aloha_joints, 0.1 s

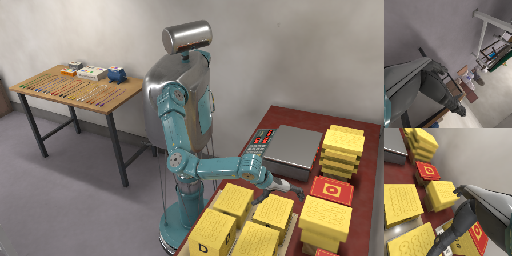R joints 41 57 -7 73 73 -79 -31, 516 -507 1073, 1 1 -100, 92 38 1, 96, tips 15 -37 106, 21 130 107, 4 130 108. L joints -10 12 -123 27 112 -49 14, -379 236 740, -92 2 39, 39 1 92, 96, tips 15 12 123, 21 -106 124, 4 -106 125. Torso joints 400. Base. Camera 513 -1355 1933, -27 79 -54, 96 28 -7
[-0.172, 0.207, -2.141, 0.473, 1.959, -0.857, 0.239, 1.00, 0.015, 0.012, 0.123, 0.021, -0.106, 0.124, 0.004, -0.106, 0.125, 0.710, 0.988, -0.126, 1.276, 1.266, -1.385, -0.546, 1.00, 0.015, -0.037, 0.106, 0.021, 0.130, 0.107, 0.004, 0.130, 0.108, 0.400, 0.000, 0.000, 0.000]

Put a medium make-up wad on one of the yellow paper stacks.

[-0.171, 0.208, -2.141, 0.475, 1.959, -0.856, 0.241, 1.00, 0.015, 0.012, 0.123, 0.021, -0.106, 0.124, 0.004, -0.106, 0.125, 0.709, 0.988, -0.126, 1.276, 1.266, -1.383, -0.547, 1.00, 0.015, -0.037, 0.106, 0.021, 0.130, 0.107, 0.004, 0.130, 0.108, 0.400, 0.001, -0.012, 0.105]
